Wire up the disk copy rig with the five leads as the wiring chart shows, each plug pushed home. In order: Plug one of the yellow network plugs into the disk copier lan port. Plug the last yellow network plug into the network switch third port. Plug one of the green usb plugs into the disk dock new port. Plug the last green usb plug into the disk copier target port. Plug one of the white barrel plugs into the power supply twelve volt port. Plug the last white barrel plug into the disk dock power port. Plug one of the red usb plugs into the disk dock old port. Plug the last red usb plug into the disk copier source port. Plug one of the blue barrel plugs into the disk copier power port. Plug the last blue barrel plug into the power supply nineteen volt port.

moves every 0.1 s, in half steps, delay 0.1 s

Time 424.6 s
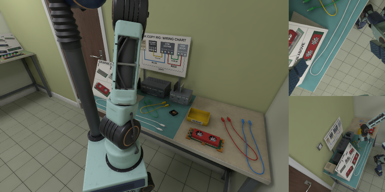C535 R468600445500600499522500403138e489510363

hold
B500501503
B500505510
B499510520
B498515530
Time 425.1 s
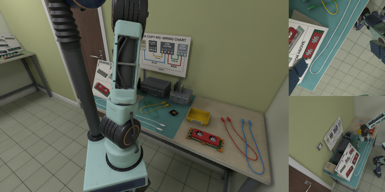C535 R465599446500600500524500403138e488510364

B497520539
B497525547
B497528554
B496530561
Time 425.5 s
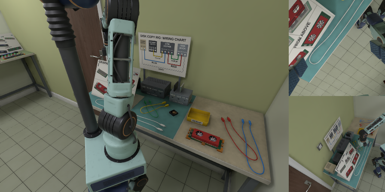C535 R448600454500600499536500407138e482510373

B495533565
B494535570
B494536572
B495536573
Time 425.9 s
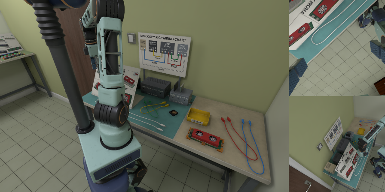C535 R419600461500600499554499416138e469510388

B495537573
B495536571
B495534568
B495531562
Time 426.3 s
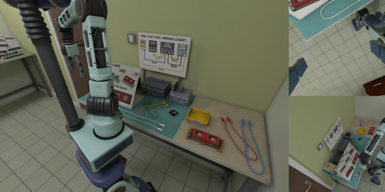C535 R386600462500600499571499430138e451510402

B496529557
B496526551
B497522543
B498517534
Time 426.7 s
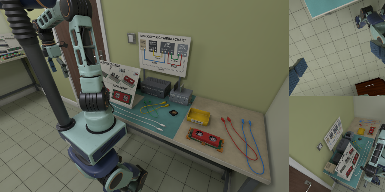C535 R362600457500600499582499442138e435510409

B499512524
B499507514
hold
hold
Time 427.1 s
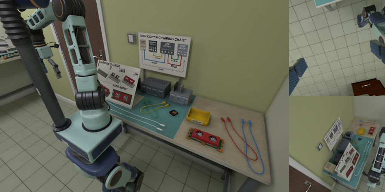C535 R353600455501600499585499448138e427510412

hold
hold
hold
R508496502500494500500
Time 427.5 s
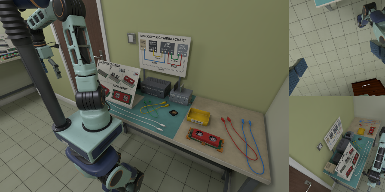C535 R353600455500600499585499448138e427510412

R514494507500490500500
R510494504e510500502
Re513504515
Re515506523
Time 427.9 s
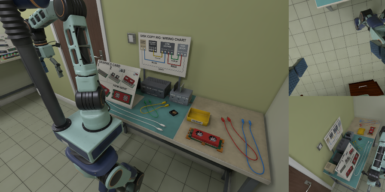C535 R355598455500600499587500451138e428509411

Re515506525
R504500502502498500460e517506523
R524496511502484500460e522500505
R545494522502468500460e531496489
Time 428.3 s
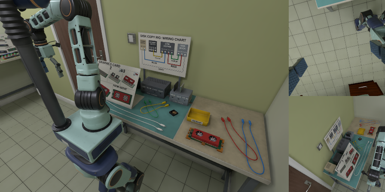C535 R356598456500600500588500453135e432511416

R569492531504454500460e537490472
R584494540506444498460e538488458
R588496540506442498460e534488454
R588498540506442498460e534492460
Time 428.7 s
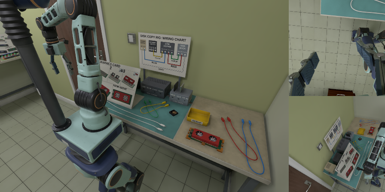C535 R371597463499600504599501488083e439509410

R590500542506440498460e561502489
R598500547506434498473e597518519
R606498549506432500500e617532530
R604500549506432500500e619544530
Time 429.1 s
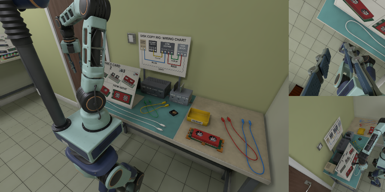C535 R391597473496600507594501535034e453509407

R602500547506432502500
R604500549506432502500
R604500549504432502500
R602502547504430502500
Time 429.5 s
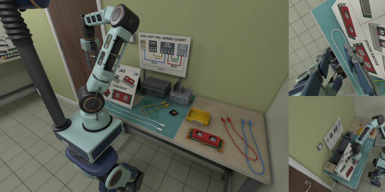C535 R413597483489599508564501576034e479521413

R602504547504430502500
R602502547504432504500e569580533
R602500547502432504500e554578539
R604502549500430504500e536572544
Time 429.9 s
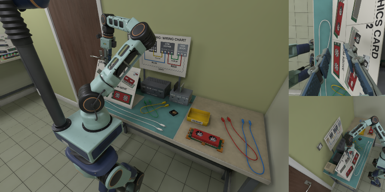C535 R435596493481598503518500598034e497538418

R600504547498432502500e518562549
R600504547498432502500e498540548
R598504545498432504500e478510543
R594504542498434504500e464494542
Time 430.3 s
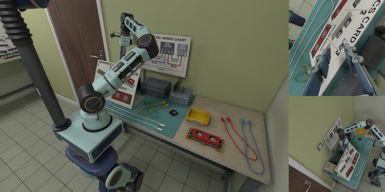C535 R458597503478597491467501594034e502552428

R584510538498438502500e460492544
R571520533500448500500e464496542
R553532525500460500500e473498531
R535544516500470500500e481498517
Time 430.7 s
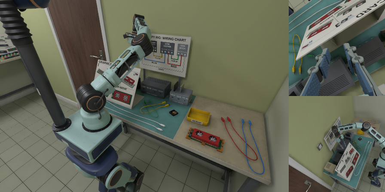C535 R475601511480596480431500572034e496552437

R518556509502480498500e496502508
R506566502502488498500e510510498
R500570498500492498500e516518497
R498572496500494500500
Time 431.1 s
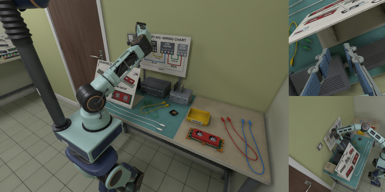C535 R478614512482596478421500562034e495554440

R496572498500494500500
R498574498500494500500
R498574498500492500500
R498572496500494500500
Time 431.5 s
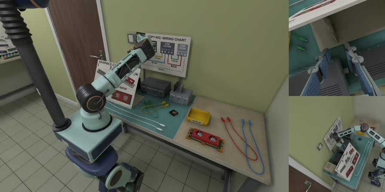C535 R478630511483596476418500558034e498559440

R498572496500494500500e514532501
R498568498502494500500e514534503
R498562498502494500500
R498550498500496500500
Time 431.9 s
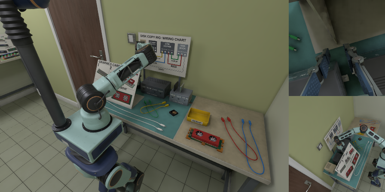C535 R478645511484596476416500554034e501566441

R500538498500496500500
R500524500
R500514498
hold
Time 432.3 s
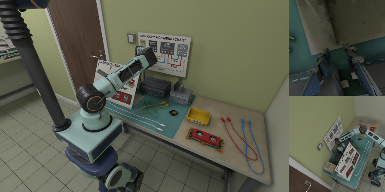C535 R477652510485596475414500552034e501569442

hold
hold
R498506498
R498514496
R496526494
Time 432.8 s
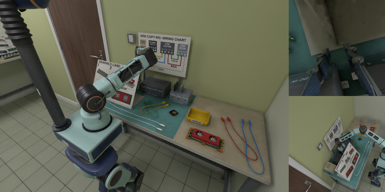C535 R477653510485596475415500552034e502570442

R494534492
R494538490
R494538490
R496530492e510522498
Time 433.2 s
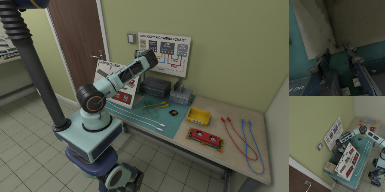C535 R476660508485596475415500552034e503572441

R496520494e506516502
hold
R498502500
hold
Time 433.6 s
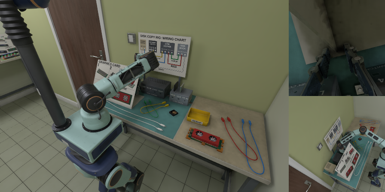C535 R476665507485596475415500552034e504575441

R500500500500500500466
hold
hold
hold
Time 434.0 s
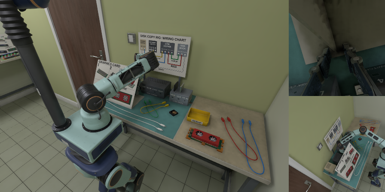C535 R475665507485596475415500552026e504575441

hold
hold
hold
hold
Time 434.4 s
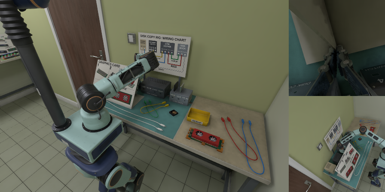C535 R476665507485596475414500552002e504575441

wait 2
R496500498
R492500496
R484500491
R478500489
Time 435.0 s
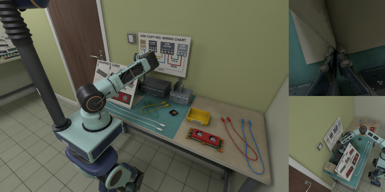C535 R475665506485596475415500552002e504574441

R473500487
R471500485
R469500483
R469500485498500502500
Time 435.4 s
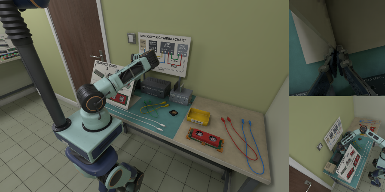C535 R469665503485596475415500552002e504572440

R469500485
R469500483
R471500485
R477500487
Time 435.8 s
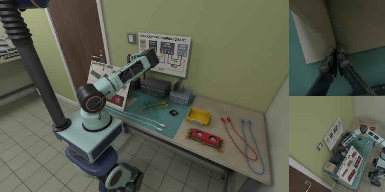C535 R462665500485596475415500552002e504570440

R482500491
R490500494
R494500498
hold
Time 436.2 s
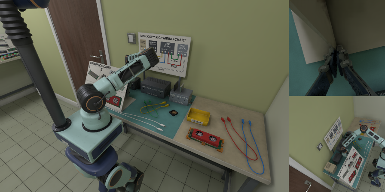C535 R459665498485596475415500552002e504569439

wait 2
R498500500500498502500
Re504510500
R496500500500496502500
R496500498
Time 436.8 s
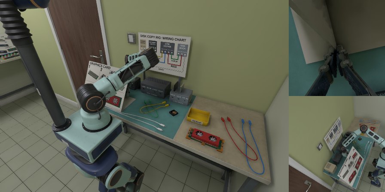C535 R459665498485596475414500552002e504570439

R496500498498496500500
R498500498498496500500
hold
hold
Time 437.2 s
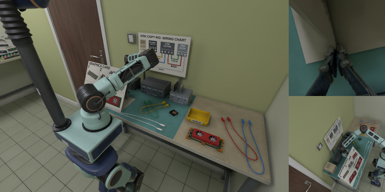C535 R458665498485596474414500550002e504570440

R500498498500498502524
hold
hold
hold
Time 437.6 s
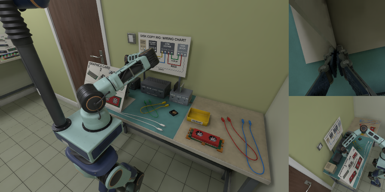C535 R458665498485596474414500550002e504570440

R500500500
R500500500500498500500
hold
R500500500
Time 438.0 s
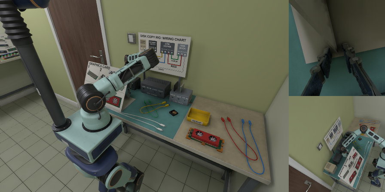C535 R458664498485595474413500549030e504570440

hold
hold
R502488504
R506468508
R507452512
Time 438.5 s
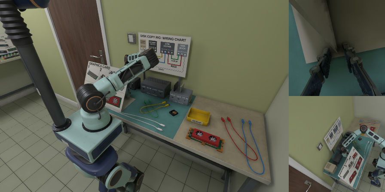C535 R458664498485595474413500549030e504570440

R507448514
R507450514
R507450514
R506456510500502500500e496488498
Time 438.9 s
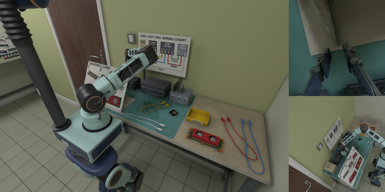C535 R460653501485595474413500549030e502565439

R502468500500504500500
R502478492500512500487
R506480490502522500500
R517478489504532500500
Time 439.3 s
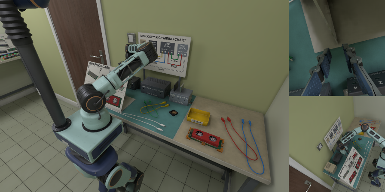C535 R461645502484596475415500553030e502562438

R525480485504542502500
R535486484504554502500
R541494484506562500500
R547502484506564500500e525476427
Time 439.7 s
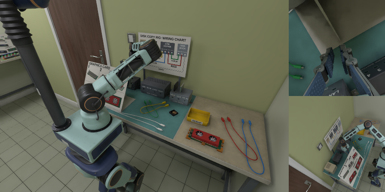C535 R466641499477596484435497576017e506556427

R549504484506564500500e521478427
R549504486506566500500e511472430
R549504486506566498500e501464434
R549504486506566496500e493460440
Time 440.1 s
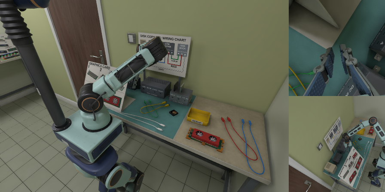C535 R476642495474597501479493598017e510550411

R549504484506566496500e482456447
R549506484506566496500e474452455
R549504486504566496500e468450466
R551504484502568494500e461448478
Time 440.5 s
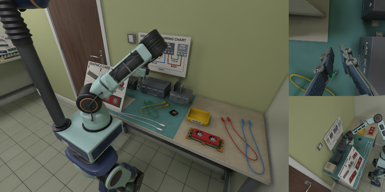C535 R486643492481597517528489595017e507541400

R551504484502566494500e454448490
R549504484502566494500e448448502
R549506484502566492500e445452511
R549506484500566492500e445458521
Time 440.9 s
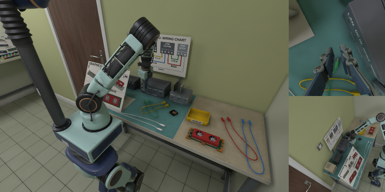C535 R497644489496597525571485569017e497530397

R551504484498566494500
R551504484498566494500
R549504484498566492500
R549504484496566492500
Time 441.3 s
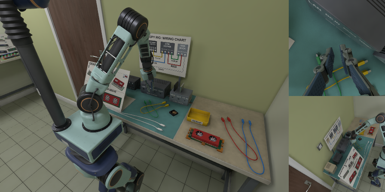C535 R508646485513597522594481527017e487523403

R551504482496568494500
R549504482496568494500
R549504482494566494500e500514538
R549506482492566496500
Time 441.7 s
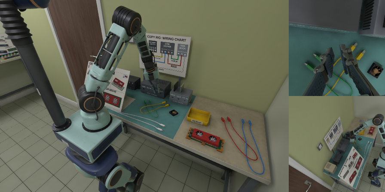C535 R519647482526596509595477479017e481522412

R551508480492568496500
R549506482494566496500
R543504484494562496500
R541504484494556498500
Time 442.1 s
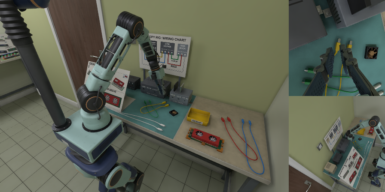C535 R530648478528595491573472438017e484527420

R535506488494546498500
R524504491496534498500
R516502493498524498500
R508500496500512498500
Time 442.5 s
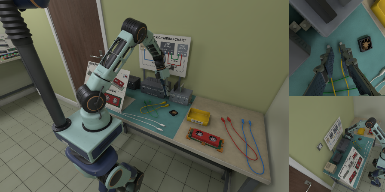C535 R537649475524594477546468417017e487533426

hold
hold
R498508496496500500500
R494520490494502502500
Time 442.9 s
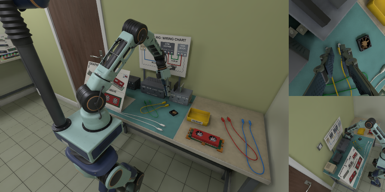C535 R538649475523594476541468415017e488534427

R491536484490502504500e513522513
R489544479488502503500e517528519
R487550477486504503500e515532523
R489550479488502501500
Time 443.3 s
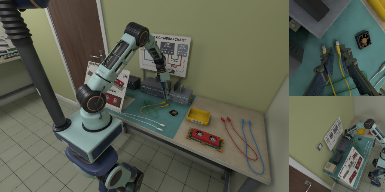C535 R536655471521593469541463417017e490538430

R491542486492502502500
R494530492494502502500
R498520496
R500512498
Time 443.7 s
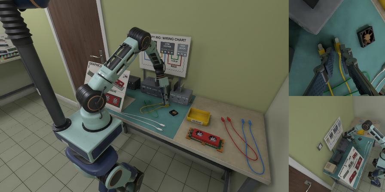C535 R535664468519591462540458419017e492544434

R500506496
R502506494
R504506490
R504508490
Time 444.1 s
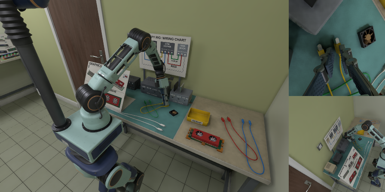C535 R535665467519590461540457419017e492545435

R504510490
R502512492504500502500
R502510494512500507500
R502510494522498511500
